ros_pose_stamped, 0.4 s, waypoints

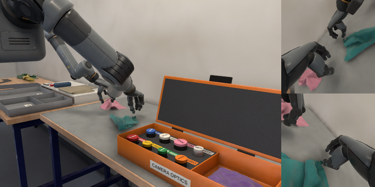R 628 -3 51, 14 2 -99, 95 28 14, 26, tips 17 27 122, 26 70 124, 6 69 124, -13 40 65. L 552 152 88, 5 -3 -100, -89 45 -6, 37, tips 17 -20 123, 26 -73 124, 6 -74 125, -13 -40 67. Camera -159 -885 397, 67 71 -21, 73 -68 0
right_pose: {position: {x: 0.6280, y: -0.0030, z: 0.0509}, orientation: {x: 0.598, y: 0.798, z: 0.053, w: 0.050}}
right_gripper: {position: 0.0263}
right_thumb: {thumb_x: 0.0171, thumb_y: 0.0269, thumb_z: 0.1224}
right_index: {index_x: 0.0257, index_y: 0.0704, index_z: 0.1241}
right_middle: {middle_x: 0.0056, middle_y: 0.0690, middle_z: 0.1237}
right_ring: {ring_x: -0.0131, ring_y: 0.0401, ring_z: 0.0653}
left_pose: {position: {x: 0.5518, y: 0.1517, z: 0.0878}, orientation: {x: -0.526, y: 0.850, z: -0.028, w: 0.015}}
left_gripper: {position: 0.0371}
left_thumb: {thumb_x: 0.0169, thumb_y: -0.0198, thumb_z: 0.1231}
left_index: {index_x: 0.0259, index_y: -0.0732, index_z: 0.1243}
left_middle: {middle_x: 0.0056, middle_y: -0.0736, middle_z: 0.1246}
left_ring: {ring_x: -0.0131, ring_y: -0.0403, ring_z: 0.0667}

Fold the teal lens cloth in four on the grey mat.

right_pose: {position: {x: 0.6185, y: -0.0061, z: 0.0480}, orientation: {x: 0.526, y: 0.851, z: -0.004, w: -0.002}}
right_gripper: {position: 0.0311}
right_thumb: {thumb_x: 0.0171, thumb_y: 0.0229, thumb_z: 0.1234}
right_index: {index_x: 0.0257, index_y: 0.0704, index_z: 0.1251}
right_middle: {middle_x: 0.0056, middle_y: 0.0710, middle_z: 0.1247}
right_ring: {ring_x: -0.0131, ring_y: 0.0400, ring_z: 0.0660}
left_pose: {position: {x: 0.5518, y: 0.1518, z: 0.0877}, orientation: {x: -0.526, y: 0.850, z: -0.028, w: 0.014}}
left_gripper: {position: 0.0369}
left_thumb: {thumb_x: 0.0172, thumb_y: -0.0203, thumb_z: 0.1231}
left_index: {index_x: 0.0261, index_y: -0.0742, index_z: 0.1248}
left_middle: {middle_x: 0.0056, middle_y: -0.0730, middle_z: 0.1244}
left_ring: {ring_x: -0.0131, ring_y: -0.0403, ring_z: 0.0670}
